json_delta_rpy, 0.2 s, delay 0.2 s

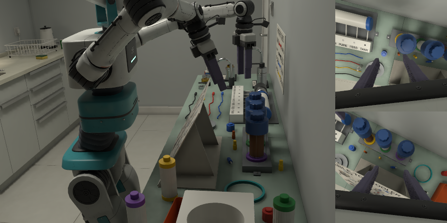R 453 -71 1101, 33 10 -94, 20 -98 -3, 72. L 567 181 1068, 0 0 -100, 25 -97 0, 68. Base. Camera 392 -1307 1444, -10 94 -33, 99 8 -7

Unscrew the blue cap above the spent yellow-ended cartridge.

{"right": {"position": {"x": 8.8, "y": -14.3, "z": -23.1}, "rotation": {"roll": -0.3, "pitch": -3.0, "yaw": 1.9}}, "left": {"position": {"x": 10.7, "y": -16.8, "z": -4.3}, "rotation": {"roll": 0.0, "pitch": 0.0, "yaw": -4.1}}}
